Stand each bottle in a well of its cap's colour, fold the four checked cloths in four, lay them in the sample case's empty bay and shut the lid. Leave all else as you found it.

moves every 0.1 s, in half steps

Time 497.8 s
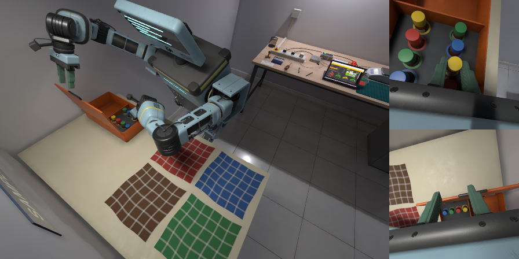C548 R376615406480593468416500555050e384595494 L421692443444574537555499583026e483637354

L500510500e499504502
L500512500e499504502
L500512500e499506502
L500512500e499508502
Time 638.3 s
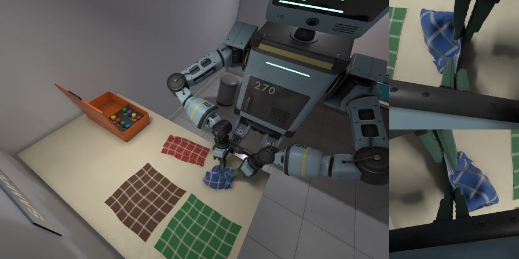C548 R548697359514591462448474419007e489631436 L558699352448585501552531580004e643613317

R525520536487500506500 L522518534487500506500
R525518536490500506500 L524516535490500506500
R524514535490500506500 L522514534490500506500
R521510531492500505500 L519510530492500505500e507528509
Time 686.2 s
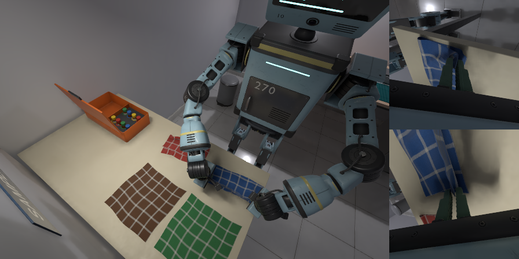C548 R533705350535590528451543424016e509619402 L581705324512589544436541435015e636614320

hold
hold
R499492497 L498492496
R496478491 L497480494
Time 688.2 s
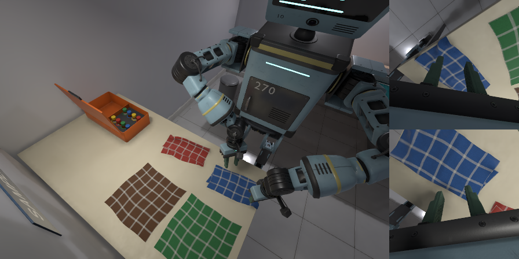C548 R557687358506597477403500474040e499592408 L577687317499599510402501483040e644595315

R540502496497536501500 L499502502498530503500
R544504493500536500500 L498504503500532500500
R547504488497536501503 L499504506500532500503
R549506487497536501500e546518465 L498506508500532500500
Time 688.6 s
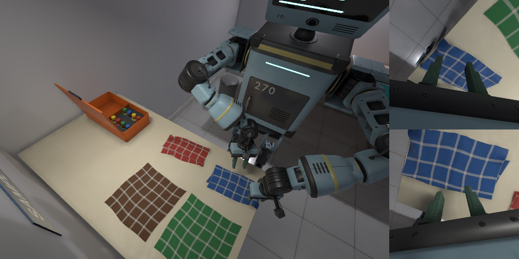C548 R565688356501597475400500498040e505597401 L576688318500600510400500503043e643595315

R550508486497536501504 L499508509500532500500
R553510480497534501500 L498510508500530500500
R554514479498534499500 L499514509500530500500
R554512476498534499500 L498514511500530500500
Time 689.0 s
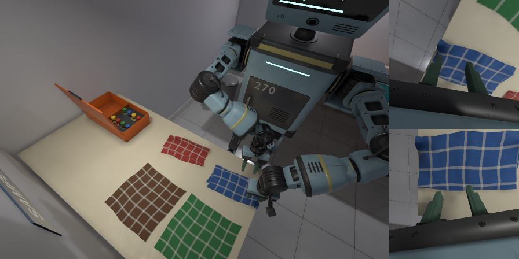C548 R578690352493597475404500527044e517603394 L576690320503600510405500530043e641597316

R551512477499532502500e561522471 L498512511500528500503
R544512480499526502503e555518477 L498512508500524500500
R533510483497520501500e541516485 L499512506500518500500
R524508486498514499500e529514489 L499510506500512500500
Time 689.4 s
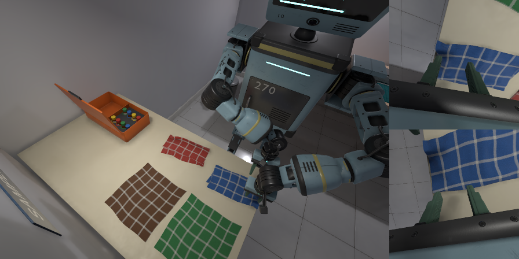C548 R587693347488596476411500545047e529607389 L576693322504600509411500545046e639599317

R515506490498508499500 L500506504500508500500
hold
R500500500500500500500
hold
R500500500
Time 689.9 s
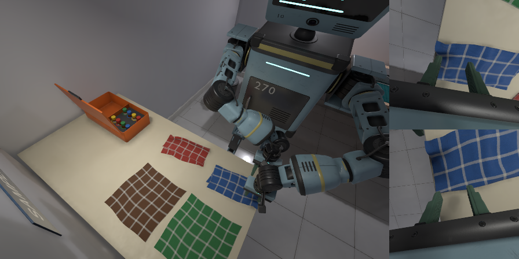C548 R588693347488596476412500547047e531608388 L576693322504600509412500547046e639599317

R502508497503500499500 L505510503
R506524490505500499500 L515526506503500499500
R509542489506500497500 L518544508504500498503
R508552491508500495500 L513556505504500498500
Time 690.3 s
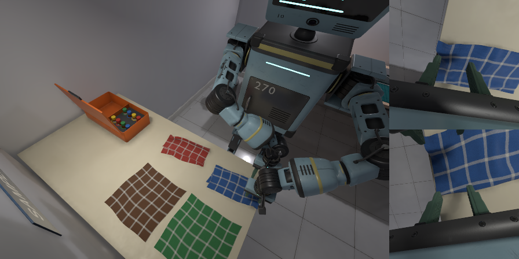C548 R590700345489597480412500547047e533612388 L578700324506599511412500547049e640603317

R503552495506500497500 L507554504504500498500
R501540498 L503542502
R500524500 L502526501
R500510500 L500512500
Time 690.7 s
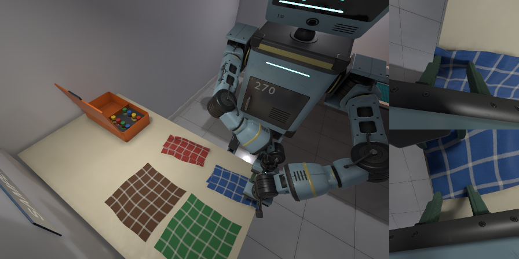C548 R590707344490598482412500547047e536619389 L579708324507599512412500547049e638609318

Re501496498
hold
hold
R500506500 L500502500
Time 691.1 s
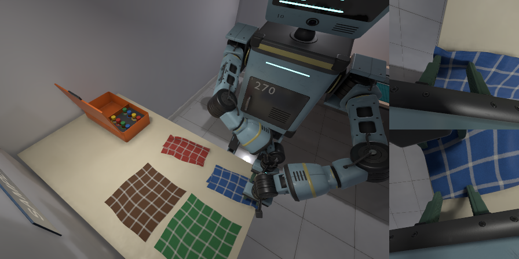C548 R590707344490598482412500547047e536618388 L579708324506599512412500547049e638610318

R498508499500500500500 L500508500
R497508501 L500512500
L500510500
L499506502500500500497
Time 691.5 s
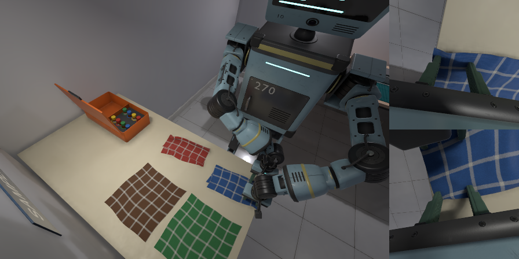C548 R590708344491598482412500547047e536619388 L579710324506599512412500547049e638611318

R500502500 L501508503500500500496
R500506500
R500506500 L502506501500500500503
R498506499500500500490 L502506501500500500493
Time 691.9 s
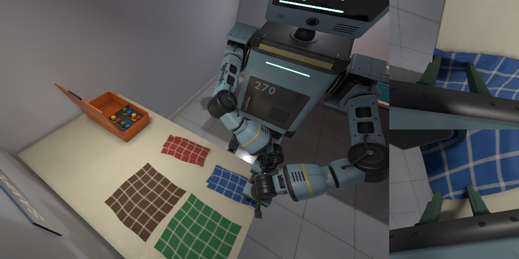C548 R590709344491598482412500547047e536619389 L579710324506599512412500547048e638611318

R498506499500500500490 L504508500500500500490
R498506499502500501490
R498506499502500501503 L503506499
R498506499500500500493 L502506501501500498492
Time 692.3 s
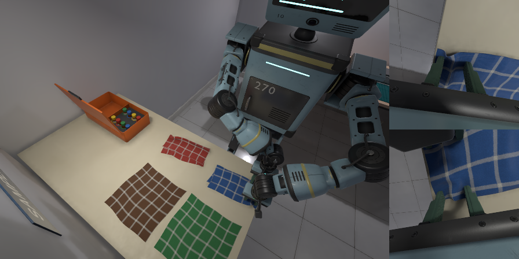C548 R590709344491598482412501547040e536620389 L579710324506599512412500547032e638611318

hold
R497504501502500501490
hold
R496506500501500503493 L503506499500500500491
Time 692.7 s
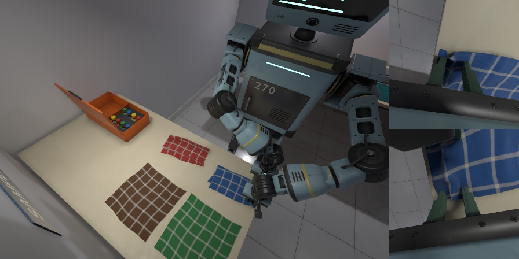C548 R590709344492598482412501547023e536620389 L579710324506599512412500547023e638611318

hold
L503506499501500498503
hold
R497506501502500501490 L502506501500500500490
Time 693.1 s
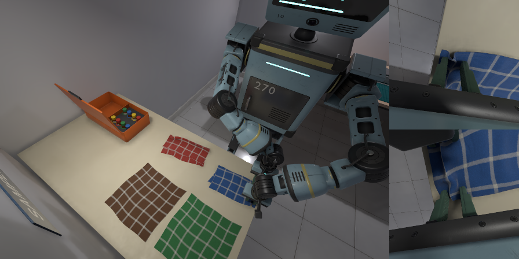C548 R590709344491598482412501547016e536620389 L579710324506599512412500547024e638611318

R497506501502500501490 L502506501500500500490
R497506501500500500503 L502506501500500500490
hold
R497506501501500503496 L501506498501500498493
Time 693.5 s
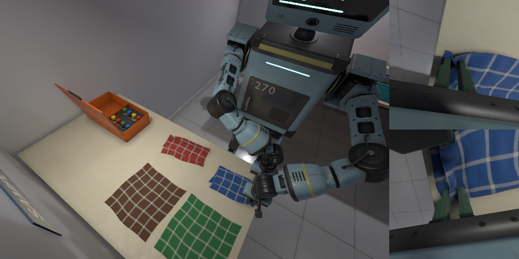C548 R590709344491598482412501547016e536620389 L579710324506599512412500547015e638611318

hold
hold
R497506501500500500500 L502508501
R497506501500500500495
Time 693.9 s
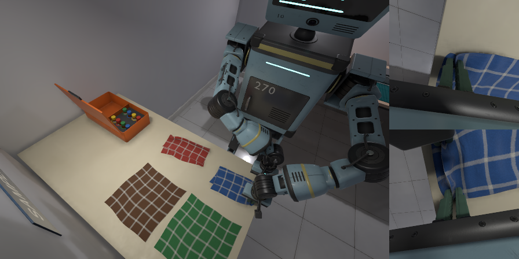C548 R590709344491598482412500547004e536620389 L579710324506599512412500547007e638611318

hold
L502506501
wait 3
L503508499
hold
hold
R498508499
hold
R497506501
hold
hold
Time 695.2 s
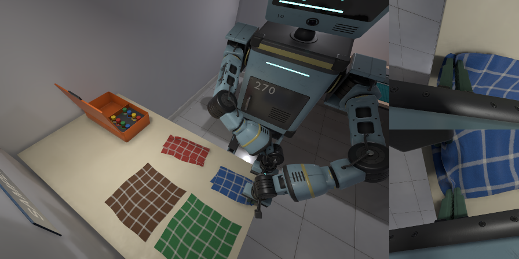C548 R590709344491598482412500547003e536620389 L579710324506599512412500547007e638611318

L502506501
hold
hold
L503508499
hold
hold
hold
R498508499
hold
hold
R497506501
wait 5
R497508501 L502506501
hold
L503508499
R497506501
hold
hold
hold
R498508499
hold
R499506502
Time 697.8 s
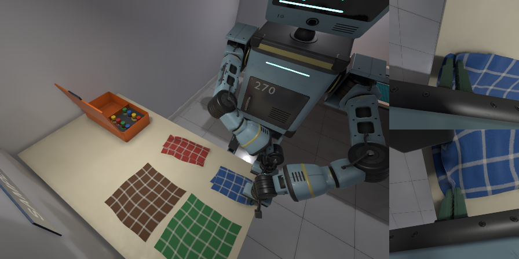C548 R590709344491598482412500547003e536620389 L579710324506599512412500547007e638611318

hold
hold
R497508501
hold
hold
R499506502
hold
hold
R497508501
hold
hold
R499506502
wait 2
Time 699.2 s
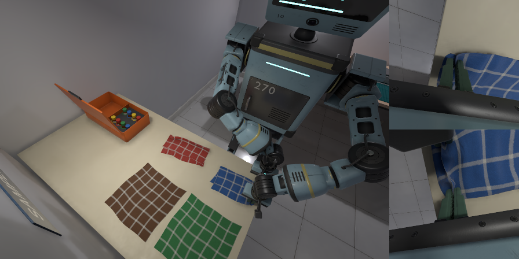C548 R590709344491598481412500547003e536620389 L579710324506599512412500547007e638611318

R496494502 L499494502
R494478503 L496478502
R491456504 L492456505500500500495
R489444507 L489442507
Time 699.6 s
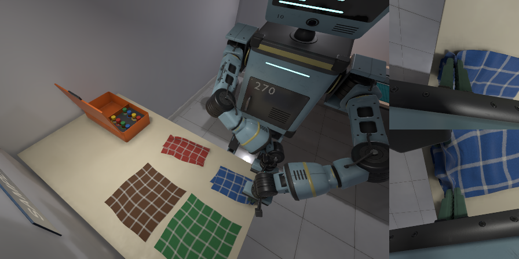C548 R589704344491598482412500547003e533617389 L578705325506599512412500547005e638608317

R488438509e474456501 L487438511
R487436511e474452501 L486436512
R483434509e472454504 L484434511500502500500
R482436510503502499500e471458506 L481436512
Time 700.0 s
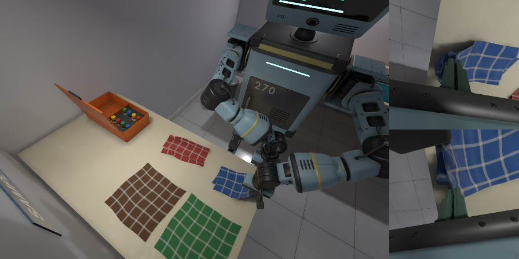C548 R586690347491598482412500547003e527607389 L575691327506599512412500547003e639599317

R481436512500504500500e473458507 L480436514500504500500
R480438514500504500500e473460510 L479438516
R481436512500504500500e472460512 L477436515500502500500
R481436512502504501500e474460513 L477436515501504498500
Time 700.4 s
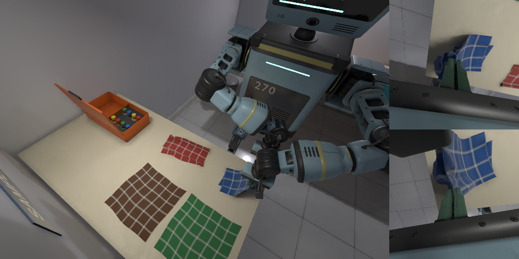C548 R581675349490598481413501549003e521598391 L570676330506599511413500549003e637591317

R483436513503504499500e477460512 L479438516501504498500
R482434510500504500500 L480436514500504500500
R483438509500504500500 L481438512500506500500
R486440508502504501500 L484440511
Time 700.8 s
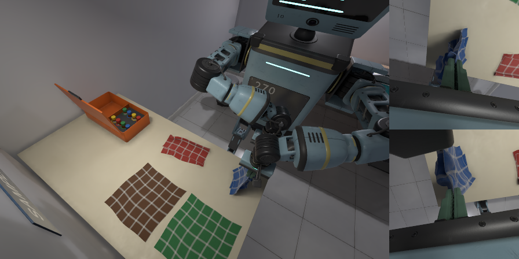C548 R578661352490598482414501552003e516589394 L566662333507599511415500552003e634584319

R489448507502504501500 L485448510500504500500
R490456506500504500500 L489458507
R492468505 L491468507
R495478501500502500500 L494478503503502499500
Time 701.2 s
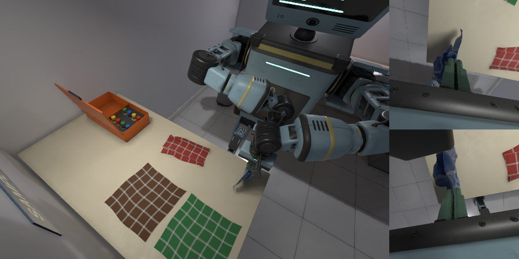C548 R575651353489598483416500554003e513584397 L563652335507599511416500554003e633579320

R497490501 L497490501
R500498500 L500498500500502500500
hold
hold
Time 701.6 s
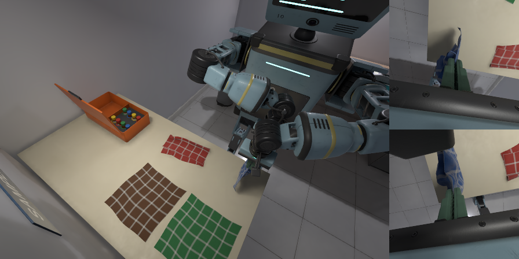C548 R575650353489598483416500554003e513583397 L563651335508599511416500555003e633579321

hold
hold
L500500500
hold
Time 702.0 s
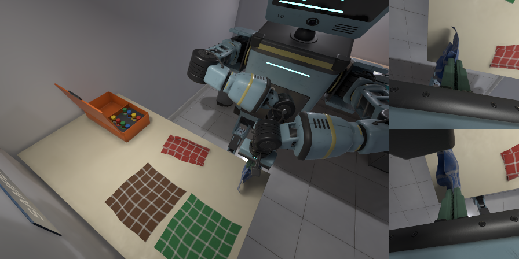C548 R575650353489598483416500554003e513583397 L563651335508599511416500555003e633579321

hold
hold
hold
hold
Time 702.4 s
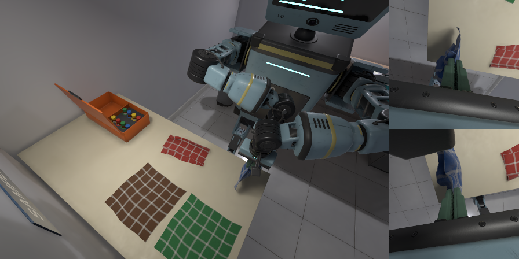C548 R575650353489598483416500554003e513583397 L563651335508599511416500555003e633579321

hold
hold
hold
hold
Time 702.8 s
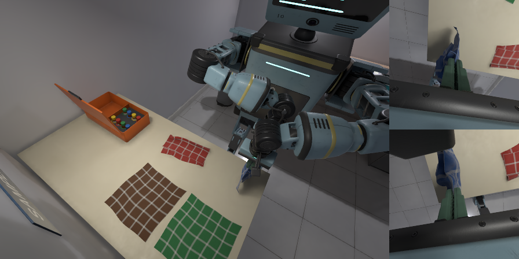C548 R575650353489598483416500554003e513583397 L563651335508599511416500555003e633579321

hold
hold
hold
hold
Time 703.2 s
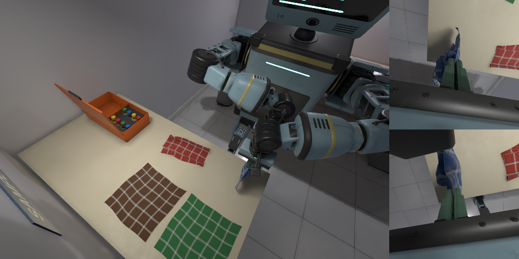C548 R575650353489598483416500554003e513583397 L563651335508599511416500555003e633579321

R500500500500500500527
hold
hold
hold
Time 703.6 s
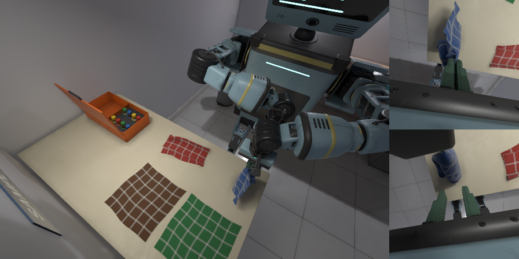C548 R575650353489598483416500554030e513583397 L563651335508599511416500555003e633579321

R492500505500498500500 L500498500
R481500512501492498500 L500492500499502502500
R467502520503486499500e466494526 L500482500
R452504530503480499500 L502476501496504502500
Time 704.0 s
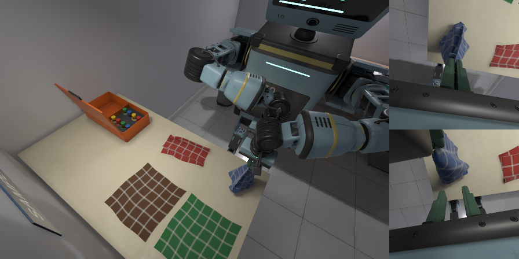C548 R571650356490598483413500550030e509583400 L563649335507599511417500556003e633578321

R442504535503474499500 L502472501496506502500
R438506538503470499500 L502472501496508502500
R440506534503470499500 L503470502496508502500
R447506527501470498500 L504470500496508502500
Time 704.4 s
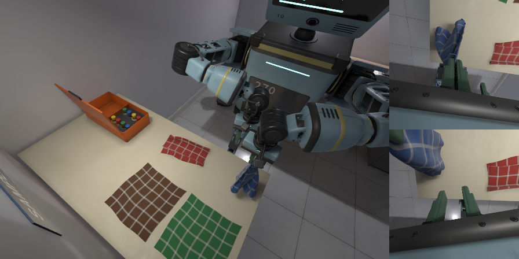C548 R558651363495598482405500530030e496584412 L563643335505600507420500560003e635574321

R456508520495468497500 L504470500496506502500
R463510515489468496500 L503470502496506502500
R466510510486470496500 L503470502496508502500e509474505
R466510506484472495500e467510557 L503470502495508504500e510474506
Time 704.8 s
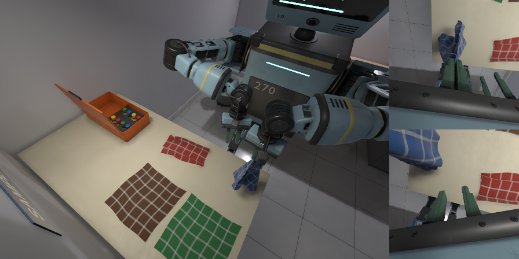C548 R550653367502597475400504507030e487587425 L564636336503600504423500564003e637569322

R470510503484472495500 L505468503495506504500
R471512502483472497500 L504468505496506502500
R472514500484470495500 L502470504496508502500
R473514498484470495500 L502472504495510504500
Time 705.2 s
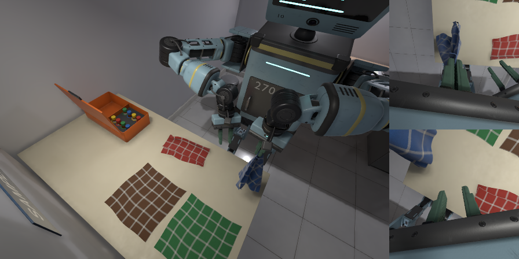C548 R543655367512593464401506484030e480590438 L565630336501600501426500568003e639565323

R475512499484472495500 L503470502495510504500
R477514500484472495500 L505472503497510505500
R478512498484470495500 L504472505496510507500
R479510499484470495500 L503472506496510507500
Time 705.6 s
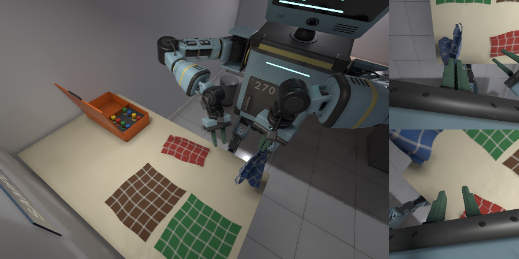C548 R538658367523587457408506462030e477595449 L566623337496600497432500573003e643562323

R480510502484470495500 L502472504494512506500
R482508503484470495500 L504472505494512506500
R484506504484470495500 L503472506496512507500
R486502508484470495500 L503474506496512507500
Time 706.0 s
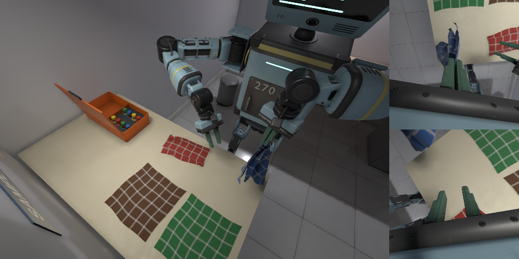C548 R534660367536581453419503442030e476597458 L567617339491599494438499579003e646559323

R488500509482476492500 L504474505496510507500
R489494510477486484500 L505472508496510507500
R493490512475494479500 L506472510494512506500
R496486519474498478500 L504472509494512506500
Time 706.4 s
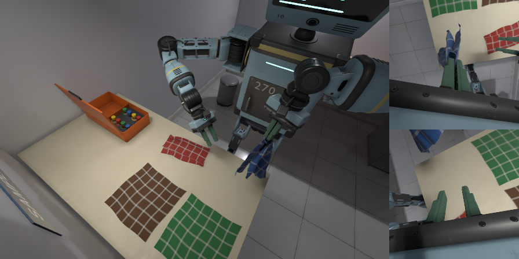C548 R531659370550568446426501433030e476602468 L568611340485599491445499584003e649557324

R499482521474500478500 L505474508496512507500
R503480523476500477500 L505474508496510507500
R504480521479498481500 L505478508494510506500
R502480520481498484500 L503480506495508504500
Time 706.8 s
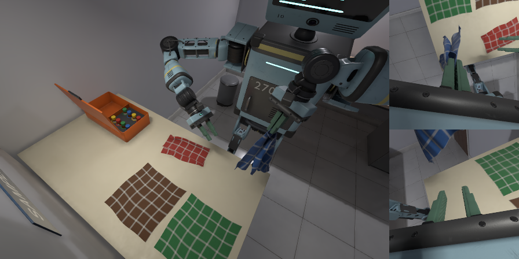C548 R531654374559549436426501432030e478607481 L569606342480597489452500588003e653555324

R503484515485498486500 L502484504498506503500
R503488511488500488500 L502488504499506502500
R503492506492500493500 L502494501499504502500
L502498501
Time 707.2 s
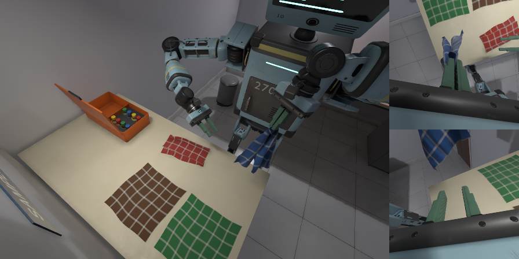C548 R531652377562539432426500432030e479609486 L569603343478597488455500589003e654554324

R500500500
hold
hold
hold
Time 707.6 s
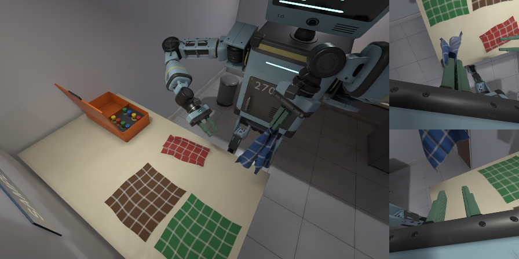C548 R531652377563538432427500432030e479609486 L569603343477597488455500589003e654554324

hold
hold
hold
hold
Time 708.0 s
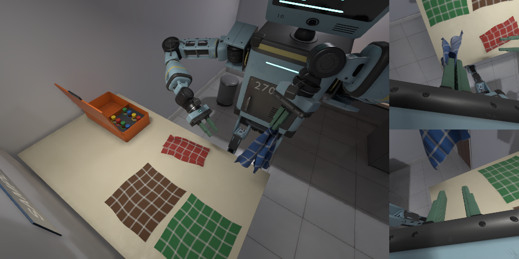C548 R531652377563538432427500432030e479609486 L569603343477597488455500589003e654554324

hold
hold
hold
hold
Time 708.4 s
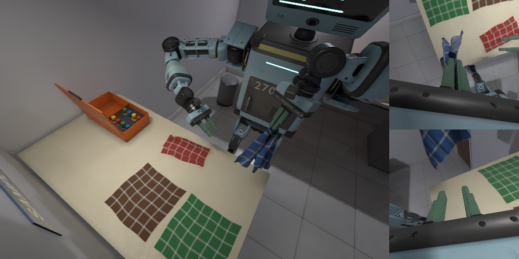C548 R531652377563538432427500432030e479609486 L569603343477597488455500589003e654554324

hold
hold
hold
hold
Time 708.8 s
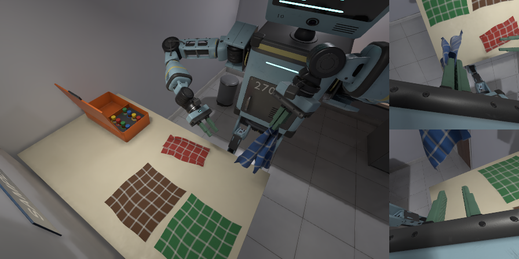C548 R531652377563538432427500432030e479609486 L569603343477597488455500589003e654554324

hold
hold
hold
hold
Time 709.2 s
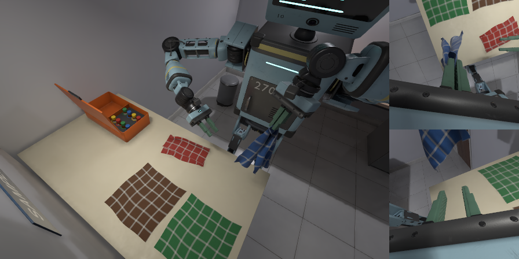C548 R531652377563538432427500432030e479609486 L569603343477597488455500589003e654554324

R497496489499498497500
R493492477498494496500
R492488463496490495500
R489486452495488492500e494516448
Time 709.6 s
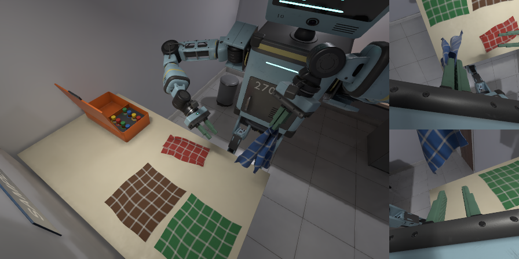C548 R530650371568534435430501428030e478611482 L569603343477597488455500589003e654554324

R493484445493486491500e496524440
R495482441492484490503e503538437
R502484441493482489500e509550433
R507484441493482489500e516556430
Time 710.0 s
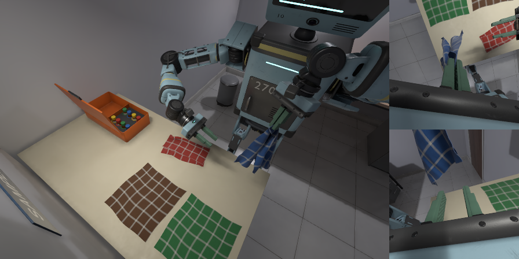C548 R529646358578525443440502420033e479619468 L569603343477597488455500589003e654554325

R513486443493482489500e522558427
R519486444491480488500e527556423
R530488448489478487500e533550420
R539492453491478488500e539548421 L500500500
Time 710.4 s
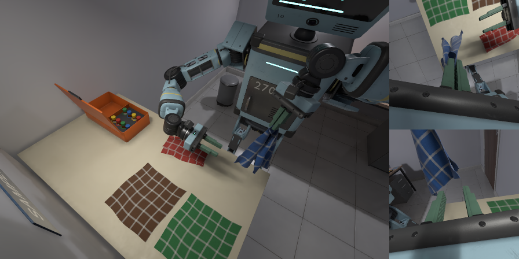C548 R534643347588514455454501411033e485631451 L569603343477597488455500589003e654554324

R546492457493482489500
R552498463496486491500
R553498469498490496500
R551498472498494499500
